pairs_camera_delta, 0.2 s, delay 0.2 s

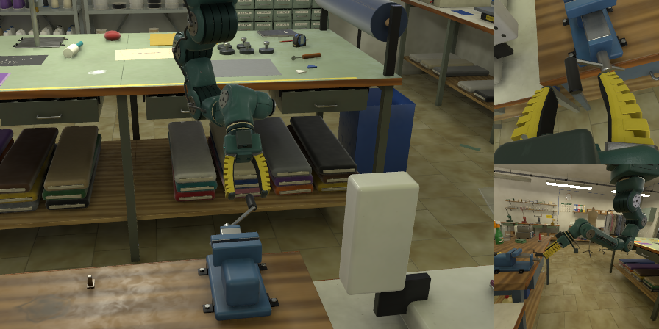R 2 62 1201, 11 90 -42, -99 6 -15, 54. Base. Camera 656, 1 -91 -41

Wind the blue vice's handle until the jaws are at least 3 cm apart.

position x=+7 y=+19 z=-21 rotation rx=-0.1 ry=+0.0 rz=-0.1 grip=-19 | base forward=+0 left=+0 turn_left=+0.0
